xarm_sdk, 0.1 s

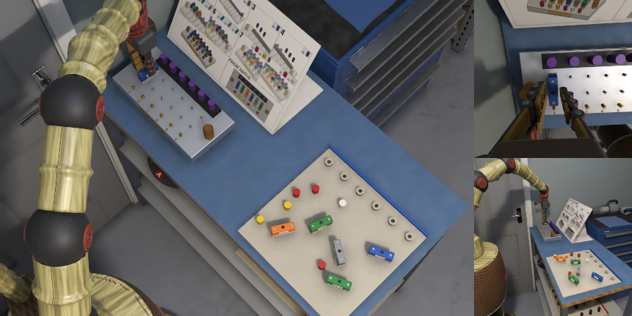R 533 521 90, 0 0 -100, 9 -100 0, 25. Camera 185 -400 1658, 22 33 -92, 80 -60 -3
arm.set_servo_cartesian([533.0, 520.5, 90.1, 179.9, -0.2, 5.4])
arm.set_gripper_position(163)

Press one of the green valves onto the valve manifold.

arm.set_servo_cartesian([535.1, 504.4, 119.6, 179.9, -0.2, 5.1])
